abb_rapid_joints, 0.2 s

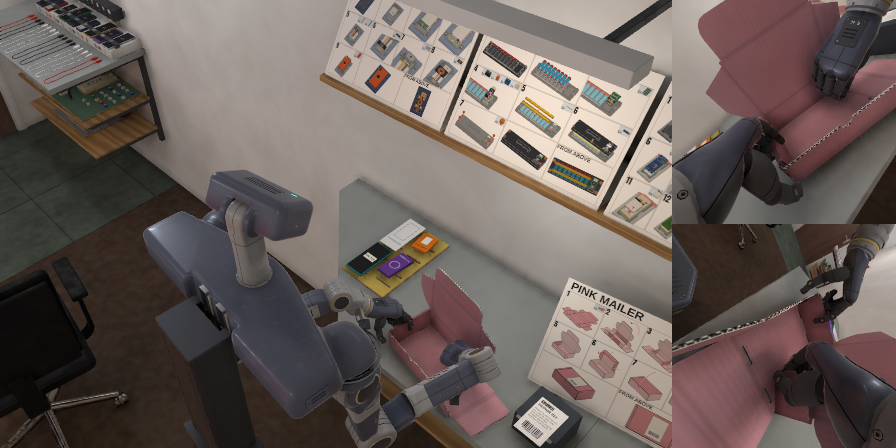R joints -7 17 19 80 34 -86 -119, 499 -152 20, 44 -1 -90, -13 99 -7, 0, tips 27 54 117, 18 59 125, 4 50 120, -12 55 122, -26 56 109. L joints -11 -6 -7 101 8 -48 0, 441 40 42, 13 -21 -97, -94 30 -18, 44, tips 15 -6 124, 16 -87 125, 6 -43 76, -10 -40 66, -21 -39 59. Torso joints 695. Base. Camera -369 -810 1545, 44 59 -68, 78 -63 -5
T_ROB_R: MoveAbsJ [-6.8,16.5,19.5,79.6,34.1,-85.9,-119.2], vmax, fine, tool0;
T_ROB_R: g_MoveTo 0.0;
T_ROB_R: Set_thumb [27.5,54.1,117.3];
T_ROB_R: Set_index [17.8,59.3,124.7];
T_ROB_R: Set_middle [4.4,49.6,120.3];
T_ROB_R: Set_ring [-12.1,54.7,121.7];
T_ROB_R: Set_little [-26.0,56.0,108.7];
T_ROB_L: MoveAbsJ [-11.2,-5.5,-7.1,101.3,8.5,-48.2,-0.2], vmax, fine, tool0;
T_ROB_L: g_MoveTo 44.1;
T_ROB_L: Set_thumb [15.0,-5.9,124.1];
T_ROB_L: Set_index [15.8,-87.2,125.2];
T_ROB_L: Set_middle [6.2,-42.7,75.9];
T_ROB_L: Set_ring [-9.7,-40.1,65.7];
T_ROB_L: Set_little [-21.1,-39.1,59.2];
Set_torso [695.5];
Set_base [0.0,0.0,0.0];

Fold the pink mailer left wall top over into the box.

T_ROB_R: MoveAbsJ [-6.9,16.3,19.4,77.6,33.9,-84.7,-120.2], vmax, fine, tool0;
T_ROB_R: Set_thumb [21.7,76.2,102.3];
T_ROB_R: Set_index [19.4,34.9,113.6];
T_ROB_R: Set_middle [4.7,48.5,120.3];
T_ROB_R: Set_ring [-12.1,54.6,121.7];
T_ROB_R: Set_little [-26.5,56.4,108.9];
T_ROB_L: MoveAbsJ [-11.8,-4.7,-8.3,102.1,5.2,-50.5,3.4], vmax, fine, tool0;
T_ROB_L: g_MoveTo 44.2;
T_ROB_L: Set_thumb [15.0,-6.0,124.1];
T_ROB_L: Set_index [12.6,-87.9,124.7];
T_ROB_L: Set_middle [6.2,-42.2,79.8];
T_ROB_L: Set_ring [-9.8,-40.7,64.9];
T_ROB_L: Set_little [-20.8,-39.1,59.2];
Set_torso [694.5];
Set_base [-0.1,0.0,0.0];
